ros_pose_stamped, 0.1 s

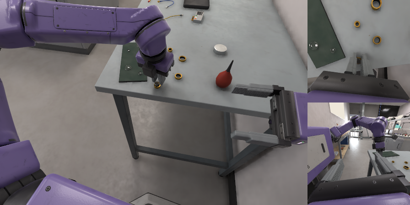R 359 -85 136, -11 99 -7, 97 12 23, 94. L 496 134 29, 26 -5 -97, -17 -99 0, 17. Camera 120 24 426, 56 19 -81, 32 -95 0
right_pose: {position: {x: 0.3589, y: -0.0846, z: 0.1356}, orientation: {x: -0.422, y: -0.597, z: -0.510, w: 0.453}}
right_gripper: {position: 0.0940}
left_pose: {position: {x: 0.4965, y: 0.1335, z: 0.0287}, orientation: {x: 0.988, y: -0.085, z: 0.131, w: 0.013}}
left_gripper: {position: 0.0168}

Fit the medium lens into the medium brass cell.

right_pose: {position: {x: 0.3590, y: -0.0848, z: 0.1356}, orientation: {x: -0.422, y: -0.597, z: -0.510, w: 0.453}}
left_pose: {position: {x: 0.4965, y: 0.1340, z: 0.0269}, orientation: {x: 0.988, y: -0.086, z: 0.131, w: 0.013}}
left_gripper: {position: 0.0100}
